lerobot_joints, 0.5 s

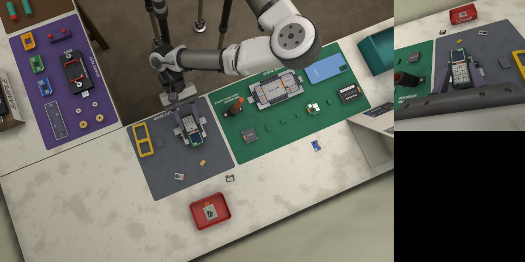R joints -6 106 120 138 139 97 -138, 598 -246 895, 80 -1 -61, -2 -100 -2, 45. Torso joints 662. Base. Camera 736 -293 1731, -12 7 -99, 41 91 1
{"j1.pos": -6.4, "j2.pos": 106.0, "j3.pos": 119.6, "j4.pos": 138.1, "j5.pos": 139.3, "j6.pos": 97.0, "j7.pos": -137.8, "grip.pos": 41, "t1.pos": 662.2, "forward.pos": 0.0, "left.pos": 0.0, "turn_left.pos": 0.0}

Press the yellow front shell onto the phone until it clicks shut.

{"j1.pos": 3.5, "j2.pos": 104.5, "j3.pos": 115.5, "j4.pos": 129.7, "j5.pos": 134.8, "j6.pos": 98.5, "j7.pos": -134.2, "grip.pos": 58, "t1.pos": 662.5, "forward.pos": 0.0, "left.pos": 0.0, "turn_left.pos": 0.0}
